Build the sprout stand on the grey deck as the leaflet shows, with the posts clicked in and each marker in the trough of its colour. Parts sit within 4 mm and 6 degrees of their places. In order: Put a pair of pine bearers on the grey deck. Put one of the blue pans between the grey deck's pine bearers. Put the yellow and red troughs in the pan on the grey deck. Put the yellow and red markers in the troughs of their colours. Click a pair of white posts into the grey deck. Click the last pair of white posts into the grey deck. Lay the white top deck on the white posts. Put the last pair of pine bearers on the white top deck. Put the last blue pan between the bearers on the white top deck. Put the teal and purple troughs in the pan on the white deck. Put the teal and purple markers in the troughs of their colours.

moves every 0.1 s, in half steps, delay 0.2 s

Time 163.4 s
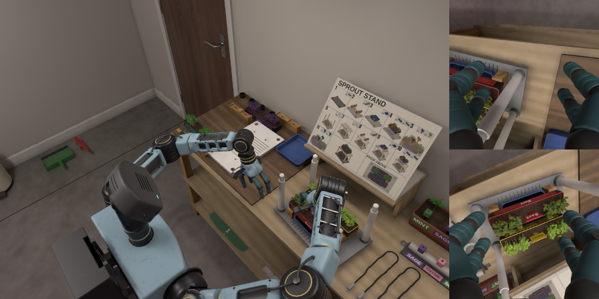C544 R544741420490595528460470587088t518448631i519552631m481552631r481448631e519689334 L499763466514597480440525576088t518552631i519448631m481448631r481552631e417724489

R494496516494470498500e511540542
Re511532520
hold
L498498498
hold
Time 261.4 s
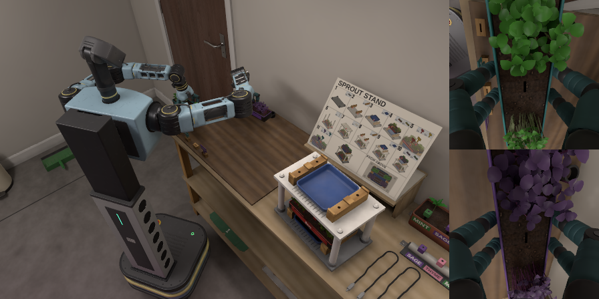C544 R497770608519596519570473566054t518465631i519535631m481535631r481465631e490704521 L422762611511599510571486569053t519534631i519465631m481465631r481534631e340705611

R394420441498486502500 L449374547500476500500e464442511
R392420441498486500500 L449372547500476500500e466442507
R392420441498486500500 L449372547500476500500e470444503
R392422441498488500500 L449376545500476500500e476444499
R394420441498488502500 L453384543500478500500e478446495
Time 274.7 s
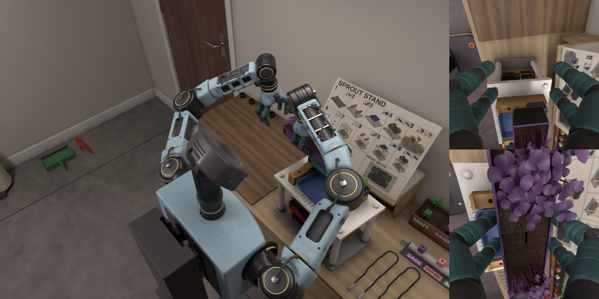C544 R548707467522596514582474551054t518465631i519535631m481535631r481465631e551674386 L521707505512599507584486552066t519541631i519459631m481459631r481541631e444684500

hold
hold
R503504468
R508510438e545498451
R513520404
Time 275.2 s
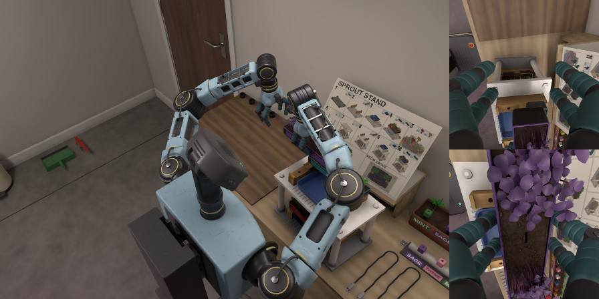C544 R548707466522596514582474551054t518465631i519535631m481535631r481465631e552674385 L521707505512599507584486552066t519541631i519459631m481459631r481541631e445684500

R517530387
R515542392
R513552410
R508560442
R503566466
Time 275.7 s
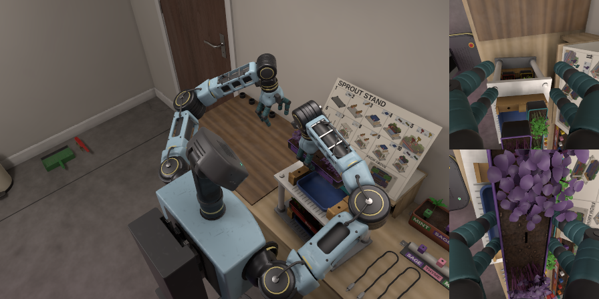C544 R551713448523596515581473551054t518465631i519535631m481535631r481465631e566677368 L521706505512599507584486552066t519541631i519459631m481459631r481541631e445684500

R500568484e516528486
R498566492e510524496
R498556496
R498544496500500502500
R500532496
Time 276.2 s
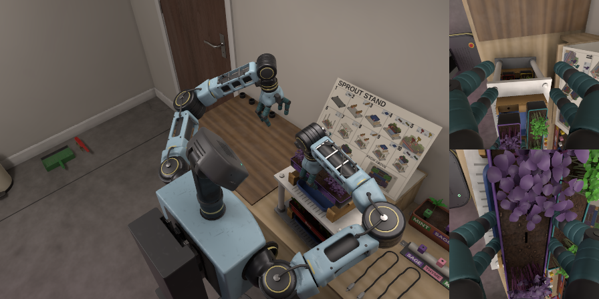C544 R552727442522596514582474551054t518465631i519535631m481535631r481465631e569682364 L521707505512599507584486552066t519541631i519459631m481459631r481541631e445684500

R500524496
R500514496
hold
hold
R500504498
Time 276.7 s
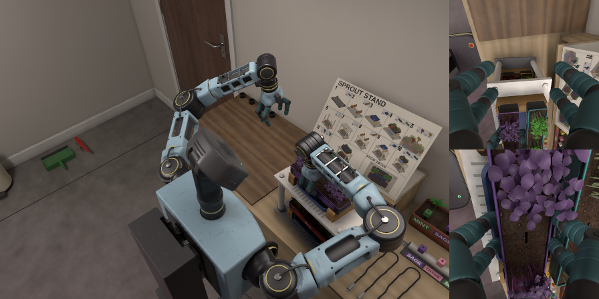C544 R552733442521597514582474551054t518465631i519536631m481535631r481465631e570685364 L521706505512599507584486552066t519541631i519459631m481459631r481541631e445684500

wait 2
Rt500507499i500488498m500488498r500512498
Rt500499500i500499500m500499500r500499500
Rt500498500i500502500m500502500r500498500
Rt500496500i500504500m500504500r500496500
Rt500496500i500504500m500504500r500496500
hold
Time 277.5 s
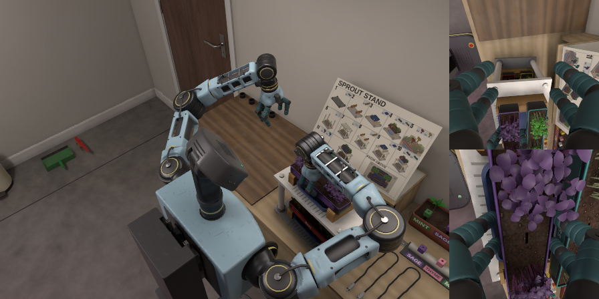C544 R552734442521597514582475551059t518463631i519538631m481538631r481463631e570685364 L521707505512599507584486552066t519541631i519459631m481459631r481541631e445684500

Rt500498500
hold
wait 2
R500486496 L494508496t500488500i500512500m500512500r500488500
R500466496 L486526494
R500438498 L476552493498502502500t500488500i500512500m500512500r500488500
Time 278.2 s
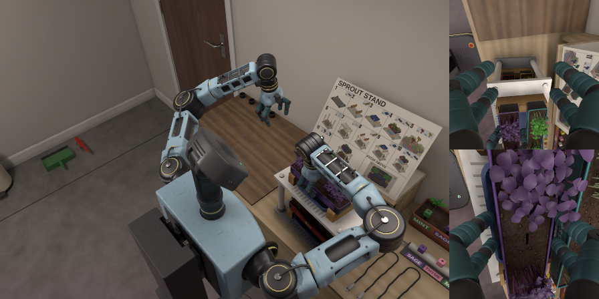C544 R552734442522597514582474551066t518459631i519541631m481541631r481460631e570685364 L521706505512599507584486552066t519541631i519459631m481459631r481541631e445684500

R498416498 L464576493498504504500t500488500i500512500m500512500r500488500
R492408496496490498500t500512500i500488500m500488500r500512500 L454596491496504506500t500489500i500512500m500512500r500488500
R482414495492472498500e482460509 L448610491496504508500t500498499i500504499m500503499r500496499
R472436491488450496500t500512500i500488500m500488500r500512500 L446616490496504508500t500494498i500511497m500511497r500489497
R462460489484432496500t500512500i500488500m500488500r500512500 L446618490496506508500t500499500i500503500m500502500r500498500
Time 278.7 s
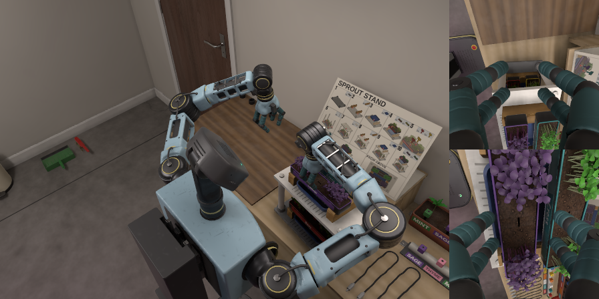C544 R552720442521597514580474554055t518465631i519536631m481536631r481465631e568679365 L515720504510599506585489551026t519521631i519478631m481478631r481522631e435691502

R458480487480422495500t500511500i500488500m500488500r500512500 L446618490494506508500t500493499i500510498m500510498r500490498
R456490485480416497500t500502499i500495499m500496499r500504499 L446618490494506508500t500499501i500499501m500500501r500500501e452532495
R456494485480416497500t500507498i500488497m500488497r500511497 L448614489494504508500t500497500i500505499m500505499r500495499e456526493
R458496485482414497500t500502500i500496499m500497499r500503499 L450604489496504508500t500502501i500497501m500497501r500503501e462522493
R460502487482414497500t500508498i500489497m500489497r500510497 L458588491i500497501r500503501e470518495
